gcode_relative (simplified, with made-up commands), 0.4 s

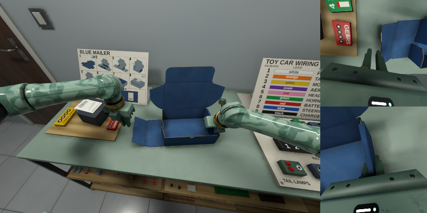R 546 -181 821, 41 10 -91, 20 -98 -2, 11. L 463 210 878, 1 -10 -99, -9 -99 10, 13. Base. Head 8 46. Camera 166 12 1320, 69 10 -71, 14 -99 0

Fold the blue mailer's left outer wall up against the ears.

T1 G91 G1 X0.7 Y0.2 Z1.6 A0.0 B0.0 C0.0 S9.4
T2 G91 G1 X5.1 Y5.3 Z-29.2 A-3.4 B1.2 C14.2 S7.3
